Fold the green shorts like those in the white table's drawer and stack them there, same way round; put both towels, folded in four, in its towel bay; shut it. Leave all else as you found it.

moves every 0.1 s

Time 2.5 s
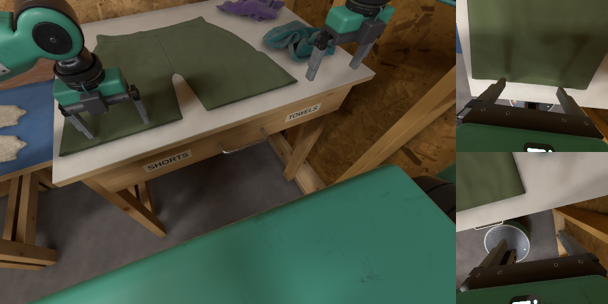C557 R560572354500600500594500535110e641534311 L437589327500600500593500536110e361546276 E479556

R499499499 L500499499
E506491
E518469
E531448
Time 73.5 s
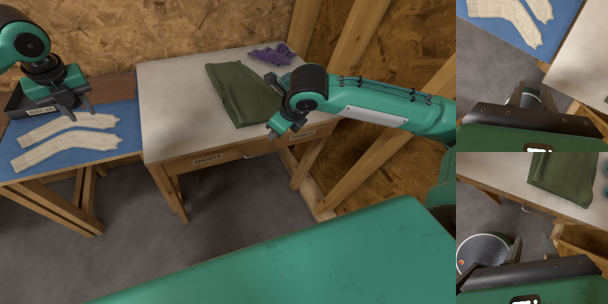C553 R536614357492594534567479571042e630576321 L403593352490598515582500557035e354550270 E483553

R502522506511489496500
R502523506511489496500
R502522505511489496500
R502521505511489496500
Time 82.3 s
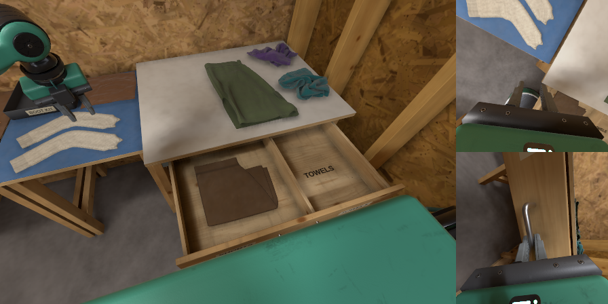C553 R560675298460541582487409540012e647593281 L403592352490598514582500557035e354550269 E483553

R505495482
R505495482
R505495481
R505495481
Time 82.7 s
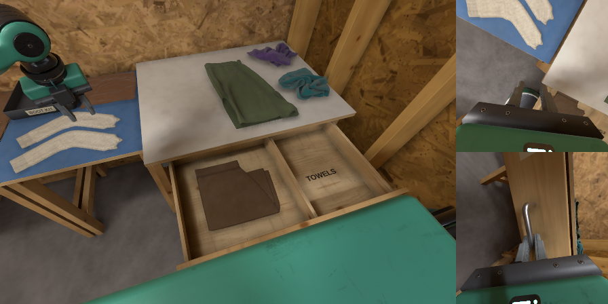C553 R561675294460542582487409540012e648593280 L403593352490598514582500557035e354550269 E483553

R504495484
hold
hold
R502496491499499500527
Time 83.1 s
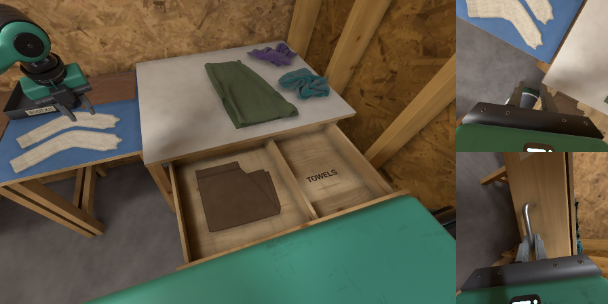C553 R561675294460542582487409540013e648593280 L403593352490598514582500557035e354550269 E483553

R502497493
R502499498e499499504
R500501504
R499501504
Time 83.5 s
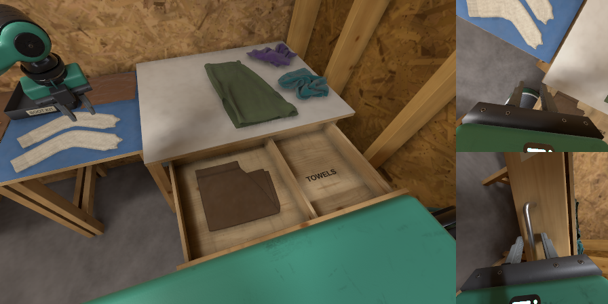C553 R562675294459542581487410541039e648592282 L403593353490598515582500557035e354550270 E483553

hold
hold
hold
hold
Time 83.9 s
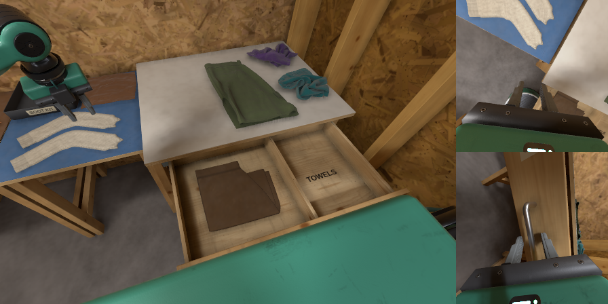C553 R561675294459542581487410541039e648592282 L403592353490598515582500557035e354550270 E483553

R503496494
R505493489
R506492486
R506491486
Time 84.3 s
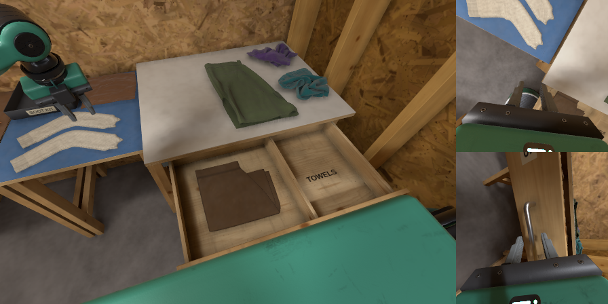C553 R564672290459542581487410541039e649591281 L403592353490598515582500557035e354550270 E483553

R506491486
R506493488
R504496492
hold
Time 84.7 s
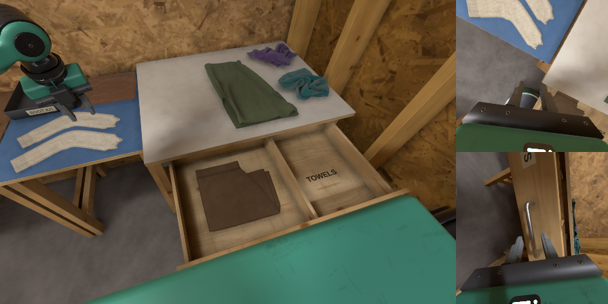C553 R566670286459542581487410541039e650589280 L403592353490598515582500557035e354550270 E483553

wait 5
R500500499
hold
hold
hold
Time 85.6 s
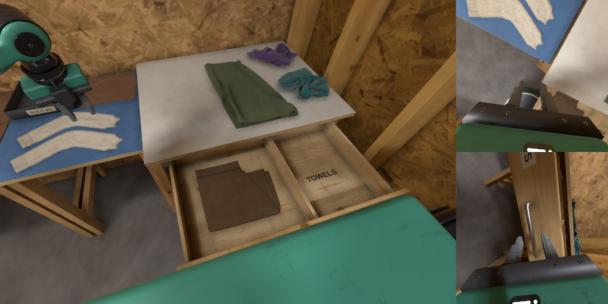C553 R566670286459542581487410541039e649589280 L403592353490598515582500557035e354550270 E483553

R500497499 L500497499
R500492499e499494501 L500492499e500493501
R500486499e499487501 L500486499e500486500
R499480499e500482500 L500480498e500482501
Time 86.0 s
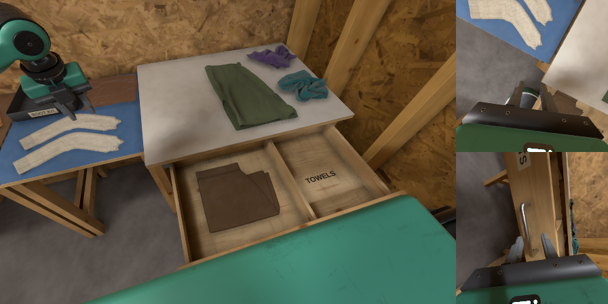C553 R566670285459542581487410541039e649590280 L403592353490598515582500557035e354551270 E483553

R500476499e501479500 L499476498e501481501
R500479499e500481500 L499478499e501482501
R499481499e499482500 L500481499e501483501
R499480500e499481500 L500480499e500481501
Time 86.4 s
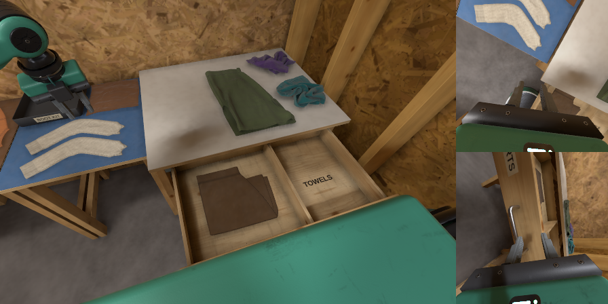C553 R566669285459542581487410541039e650589280 L403591353490598515582500557035e354551270 E483553

R500479500e500480500 L500479499e500480501
R500481499e500482500 L500481499e500481501
R500483499e499484500 L500483498e500483501
R500483499e499484500 L500483498e500483501
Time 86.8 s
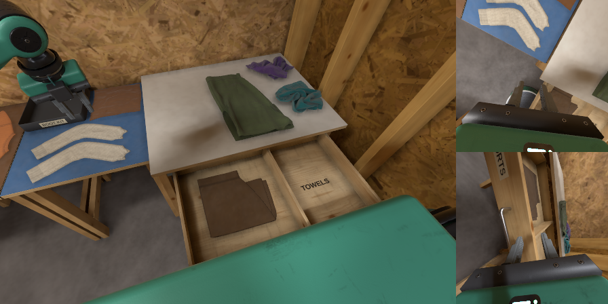C553 R566669286459542581487410541039e650589280 L403591353490598515582500557035e354550270 E483553

R500482499e500483500 L500482499e500483501
R500483499e499484500 L500483499e500484501
R500482499e499483500 L500482498e500483501
R500484499e499484500 L499484498e500484500
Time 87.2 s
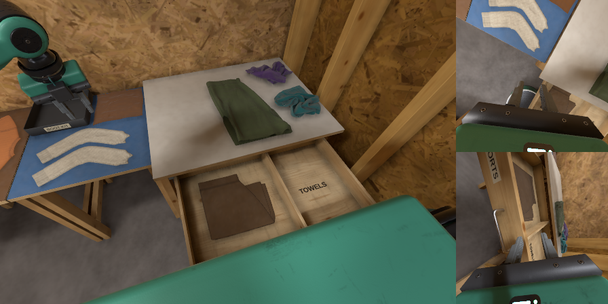C553 R566669286459542581487410541039e650589280 L403591353490598515582500557035e354550270 E483553

R500489499e498489500 L499489499e500487500
Re498495500 L500496499
hold
hold
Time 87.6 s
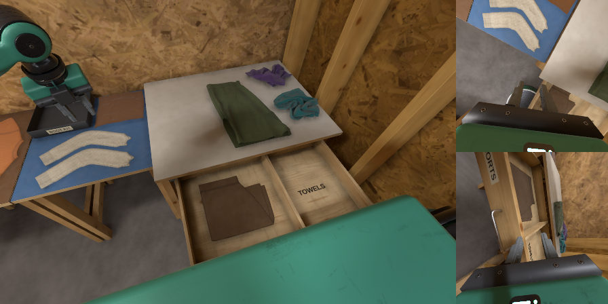C553 R566670286459542581487410541039e649589280 L403593353490598514582500557035e354550270 E483553

hold
hold
R493499513499499500538 L506505502500506500540
R486500529497498500500 L513513507500512500540
R483500535495497500500 L516517510500515500536
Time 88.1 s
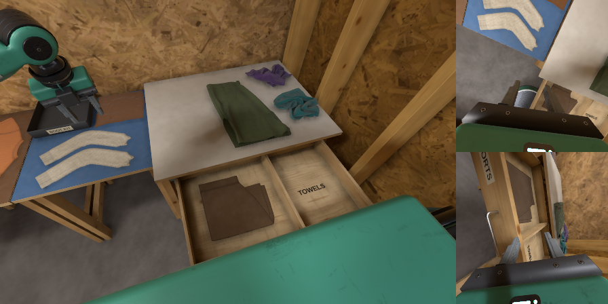C553 R563670292458544579486410542064e649587282 L406595355491598515587500549062e355552273 E483553

R483499534495497500500 L516516509500515500500
R484499533495498500500 L516515507500514499500
R484499532495497500500 L516514507501514499500
R484499533496497500500 L515515507501515500500
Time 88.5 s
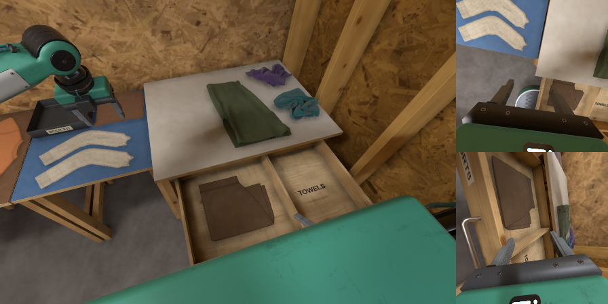C553 R555671307454550574485414549077e649584286 L413603359495598517596500528077e358555276 E483553

R484499533496498500500 L515515508500514500500
R484500533495497500500 L516516508500514500500
R484500533495497499500 L516516508500514500500
R484497533494498497500 L515515508500514500500
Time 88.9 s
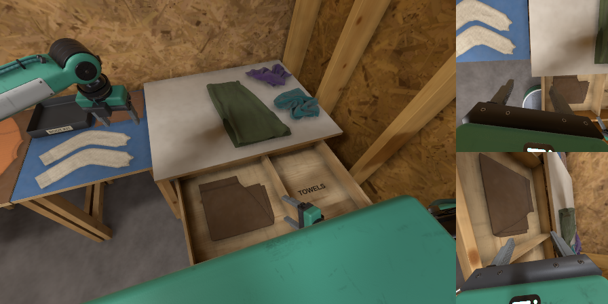C553 R548671323452555568482418554077e648583290 L420610363499599517600500507077e362559281 E483553

R484495531492499496500e493498517 L515515507500513500500e509505511
R483494530491499495500 L514515507500512499500
R483494530491499495500 L514514507500512500500
R483494530491500495500 L515515507500512500500
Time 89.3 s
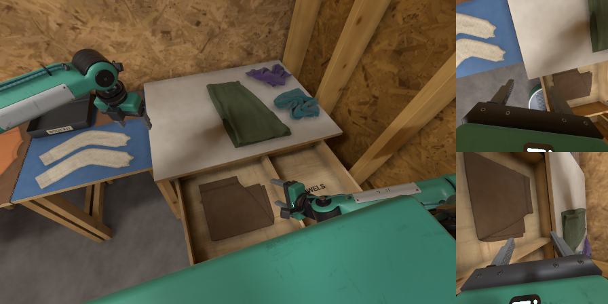C553 R541669337455566559476427564077e645583297 L427618367502599516599500487077e366562286 E483553

R484494530491500495500 L515515507500512500500
R484494530490499495500 L515515507500512500500
R484494530490499494500 L515514507500512500500
R483494530491499494500 L514515507500512500500
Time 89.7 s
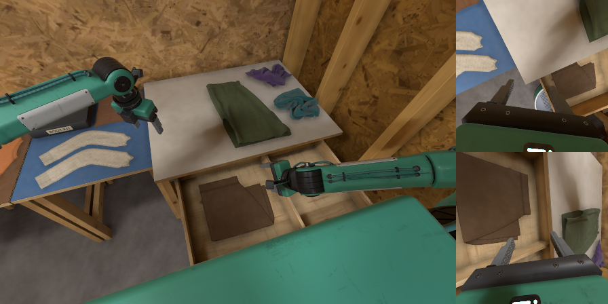C553 R533666351460578548470439573077e638584308 L434625371505599515595500469077e372566290 E483553

R483494530491499495500 L514515507501512500500
R483494530491500495500e477496531 L515514507501512500500
R483493529491500495500 L515515506500512500500
R483493529491499495500 L515515507500512500500
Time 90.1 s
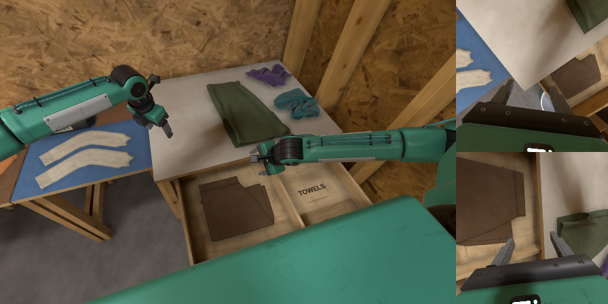C553 R526664365465586537464452580077e628583321 L441632374507599514587501451077e378570295 E483553

R484494529491499495500 L514515507500512500500
R484493530491499495500 L515514507500513500500
R483492530491499494500 L515515507500513500500e518506511
R483492530491500494500 L514515507500512500500
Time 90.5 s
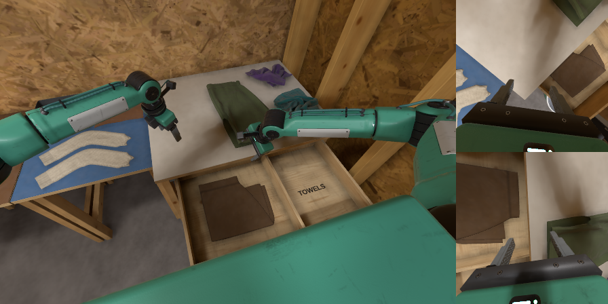C553 R518661379472593523459467585077e616581332 L447639378509599512576500435077e385574299 E483553

R484492530491500495500 L514514507500512500500
R484492529491499495500 L515514506500512500500
R483492529491499495500 L515515506500512500500
R483492530491499495500 L514515507500512500500
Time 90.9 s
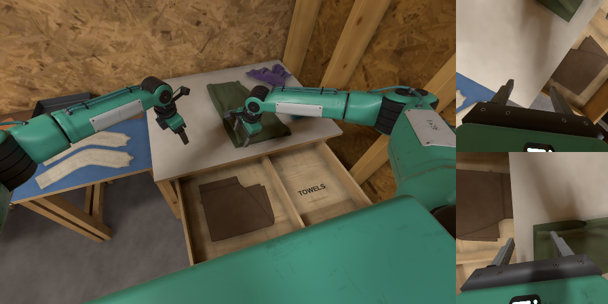C553 R511658392479597509456483588077e601580341 L454646382511599509562500422077e393577303 E483553

R483492530492499495500e454497520 L514515507500512500500
R483492530492500495500 L515515507500512500500
R485491528492500495500 L513514506500511500500
R491494516495499497500 L507507503500507500500
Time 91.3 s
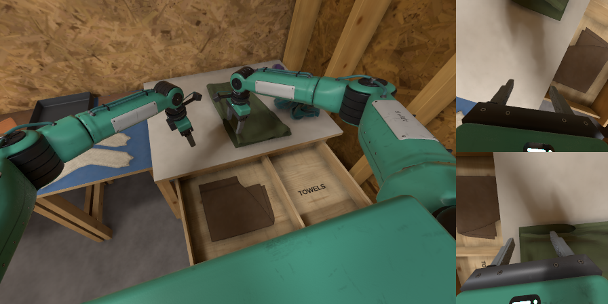C553 R504655406486599495455498589077e581579348 L461653385512599506547499412077e402581306 E483553

R497497503 L502501499
hold
hold
R500499499
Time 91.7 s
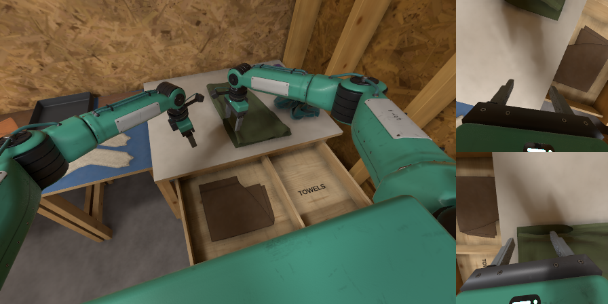C553 R503654407487599494454500589077e579579349 L461654386512599506545499411077e403581306 E483553

hold
L499500500
hold
hold
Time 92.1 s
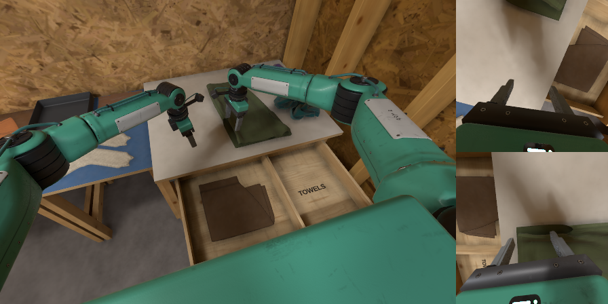C553 R503654407487599494454500589077e579579349 L461654386512599506545499411077e403582306 E483553

hold
B502499499
B508496496
B517492492
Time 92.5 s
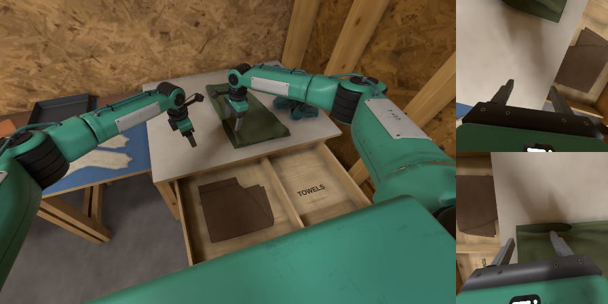C553 R504654408487599494454499589077e578579350 L461654387513599506545500411077e403582306 E483553

L500501501 B526488489
L500501502500500500500 B534484485
B539481482
B543479481
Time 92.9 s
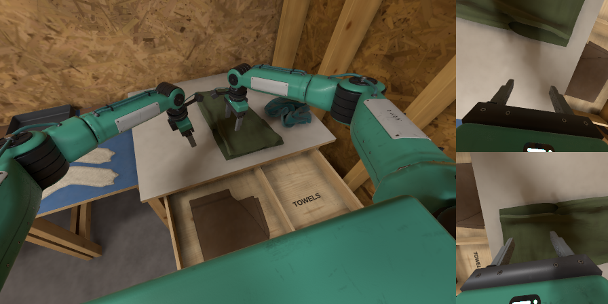C553 R503655407487599494454500589077e577579347 L461654386513599506545499411077e402582303 E483553

L501498498 B545477480
B545477479
B544478480
B540480482
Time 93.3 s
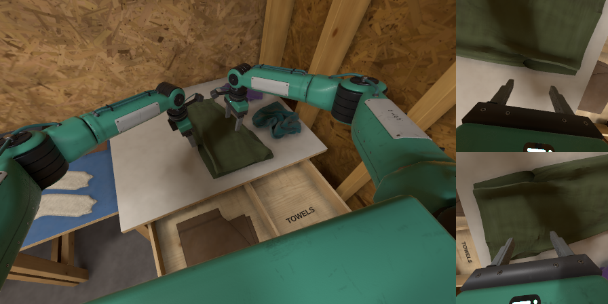C553 R503654407487599494454500589077e577579346 L461654386512599506545500411077e402582302 E483553

B536483484
B529486487
B521490490
B513494494
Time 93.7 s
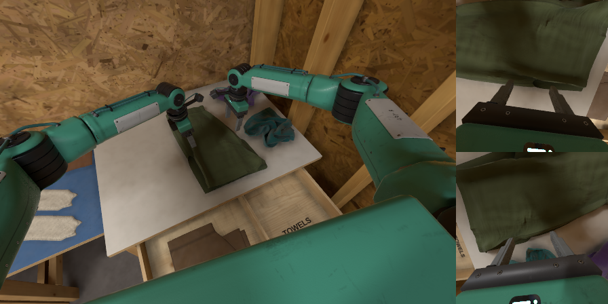C553 R503654406487599494454500589077e578579347 L461654385512599506545499411077e402581304 E483553

hold
hold
hold
hold
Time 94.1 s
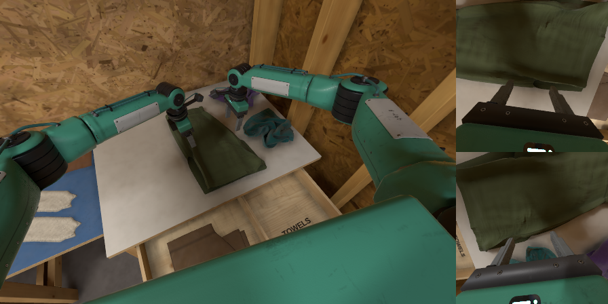C553 R503654407487599494454499589077e579579350 L461654386513599506545500411077e403582307 E483553

hold
hold
hold
hold
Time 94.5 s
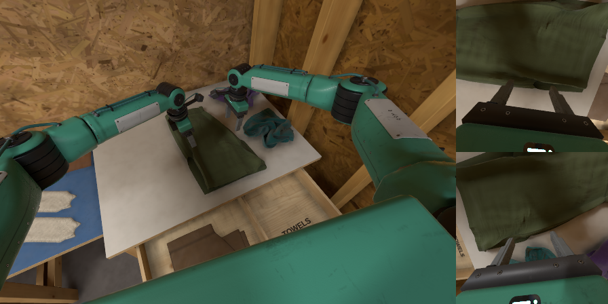C553 R503654407487599494454500589077e579579349 L461654386513599506545500411077e403582306 E483553

hold
hold
R495511496 L504511501
R491523494 L509523503
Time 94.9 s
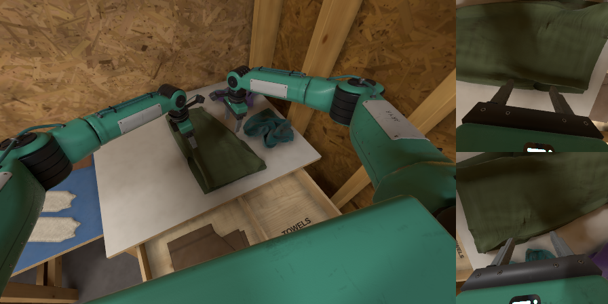C553 R502658406487599494454500589077e578580349 L462658387513599506545500411077e404583307 E483553

R489528493 L511529503
R489526494500501500500 L510527504
R489526493 L510527503
R490524493 L509525502
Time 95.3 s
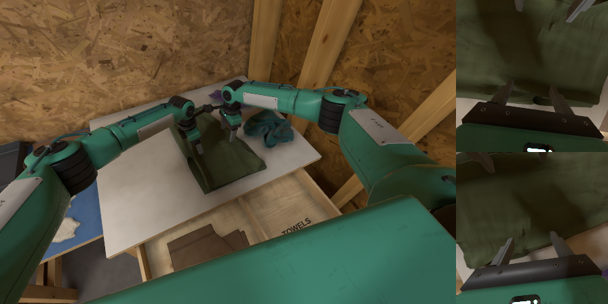C553 R497670404487599493455500589077e572587348 L467670389513599506545499411077e414590307 E483553

R495519496 L505520500
R500513499 L499513498
R502510499 L496509497
R502508499e491504501 L496508497
